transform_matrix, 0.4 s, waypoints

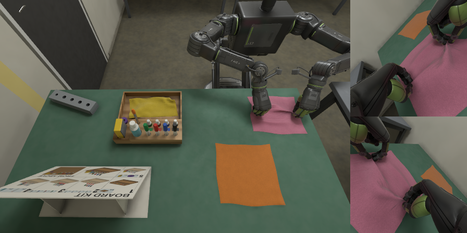R 531 -79 15, 0 0 -100, 95 31 0, 0, tips 19 38 123, 24 54 125, 6 47 125, -10 43 56, -22 41 51. L 531 107 13, 0 -1 -100, -95 31 -1, 2, tips 17 -45 117, 23 -62 123, 6 -62 121, -10 -40 62, -21 -39 56. Base. Camera 1000 -475 760, -51 -2 -86, 0 100 -2
right matrix: -0.308 0.951 -0.004 0.531 0.951 0.308 -0.002 -0.079 0.000 -0.005 -1.000 0.015; gripper: 0.000; thumb: 0.019 0.038 0.123; index: 0.024 0.054 0.125; middle: 0.006 0.047 0.125; ring: -0.010 0.043 0.056; little: -0.022 0.041 0.051
left matrix: -0.306 -0.952 0.005 0.531 -0.952 0.306 -0.007 0.107 0.006 -0.007 -1.000 0.013; gripper: 0.002; thumb: 0.017 -0.045 0.117; index: 0.023 -0.062 0.123; middle: 0.006 -0.062 0.121; ring: -0.010 -0.040 0.062; little: -0.021 -0.039 0.056
base: 0.000 0.000 0.000

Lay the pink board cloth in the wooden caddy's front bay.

right matrix: -0.307 0.952 -0.004 0.531 0.952 0.307 -0.002 -0.079 0.000 -0.004 -1.000 0.014; thumb: 0.019 0.062 0.112; index: 0.021 0.043 0.119; middle: 0.005 0.034 0.117; little: -0.021 0.041 0.051
left matrix: -0.306 -0.952 0.001 0.530 -0.952 0.306 -0.005 0.108 0.004 -0.003 -1.000 0.010; gripper: 0.003; thumb: 0.016 -0.039 0.121; index: 0.023 -0.057 0.124; middle: 0.006 -0.060 0.123; ring: -0.010 -0.040 0.059; little: -0.021 -0.040 0.053
